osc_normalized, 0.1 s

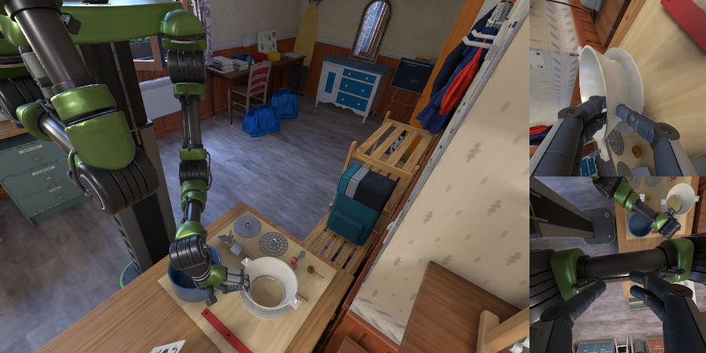R 263 -216 1449, 0 0 -100, 100 0 0, 32, tips 0 -25 146, 12 24 147, -12 24 147. L 608 -38 914, 57 58 -58, -40 -42 -81, 0, tips 0 5 142, 12 -10 147, -12 -8 146. Base. Camera 868 -329 1654, -47 63 -62, 77 64 7

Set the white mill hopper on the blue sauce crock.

[-0.002, 0.001, 0.000, 0.000, 0.000, 0.000, 0.50, 0.000, 0.000, 0.000, 0.000, 0.000, 0.000, 0.000, 0.000, 0.000, -0.075, 0.002, 0.051, -0.005, -0.001, -0.112, 1.00, 0.000, 0.000, 0.000, 0.000, 0.000, 0.000, 0.000, 0.000, 0.000, 0.000, 0.000, 0.000]
